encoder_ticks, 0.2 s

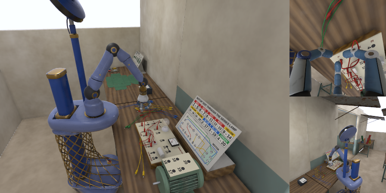R joints -41 29 -25 121 20 35 44, 422 131 145, -1 -1 -100, 74 -67 0, 28, tips 0 -22 133, 19 11 132, -19 11 133. Torso joints 584. Base. Camera 472 -1036 909, -3 88 -48, 100 3 1
1579,2374,1764,3426,2280,2443,2551,28,0,-22,133,19,11,132,-19,11,133,584,0,0,2048

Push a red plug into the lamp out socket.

1504,2429,1772,3407,2338,2414,2679,29,0,-23,133,19,11,132,-19,11,133,584,0,0,2048
